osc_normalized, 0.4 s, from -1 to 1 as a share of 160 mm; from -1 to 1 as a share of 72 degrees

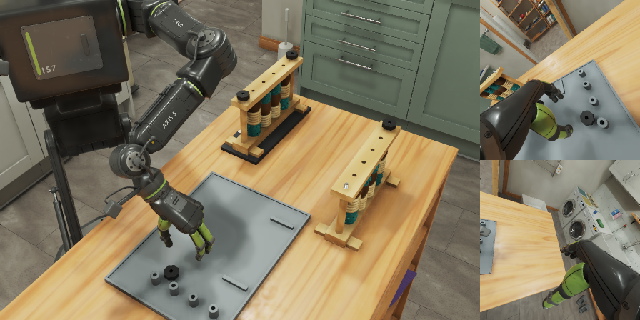R 580 -181 341, 0 0 -100, 100 0 0, 96, tips 15 -12 123, 21 106 124, 4 106 125, -13 107 122, -28 104 102. L 597 141 81, 0 1 -100, -67 -74 0, 58, tips 15 -10 124, 24 -83 125, 6 -84 125, -10 -40 66, -21 -39 60. Base. Camera 1302 27 938, -71 24 -66, 34 94 -2

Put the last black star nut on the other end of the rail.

[-0.001, -0.005, 0.000, 0.000, 0.000, 0.000, -1.00, 0.000, 0.000, 0.000, 0.000, 0.000, 0.000, 0.000, 0.000, 0.000, 0.000, 0.000, 0.000, 0.000, 0.000, 0.000, 0.041, -0.206, -0.087, -0.001, -0.003, 0.009, -0.21, 0.000, 0.000, 0.000, 0.000, 0.000, 0.000, 0.000, 0.000, 0.000, 0.000, 0.000, 0.000, 0.000, 0.000, 0.000, 0.000, 0.000, 0.000]
